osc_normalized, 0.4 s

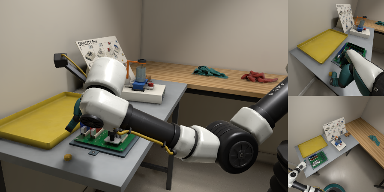R 656 -265 111, 52 -8 -85, -19 -98 -2, 19, tips 17 23 107, 17 71 108, 6 44 75, -10 40 67, -21 39 60. Base. Camera 543 307 396, -12 -94 -33, -99 11 4

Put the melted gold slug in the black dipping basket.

[0.029, -0.013, -0.321, -0.020, 0.049, -0.156, 0.60, 0.000, 0.000, 0.000, 0.000, 0.000, 0.000, 0.000, 0.000, 0.000, 0.000, 0.000, -0.007, 0.000, 0.000, 0.000, 0.000, 0.000, 0.000]
